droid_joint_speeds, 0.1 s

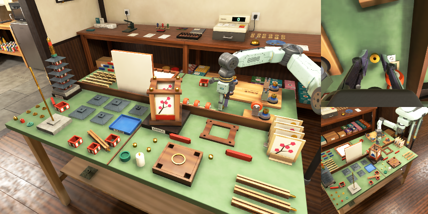R joints 77 97 -82 118 100 -93 -121, 630 -125 25, 0 0 -100, 28 96 0, 36. Torso joints 596. Base. Camera 615 829 642, 30 -77 -56, -94 -33 -5

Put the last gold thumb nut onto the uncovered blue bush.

[0.01, -0.01, 0.00, 0.01, -0.01, 0.00, 0.00, 0.85, 0.000, 0.000, 0.000, 0.00]
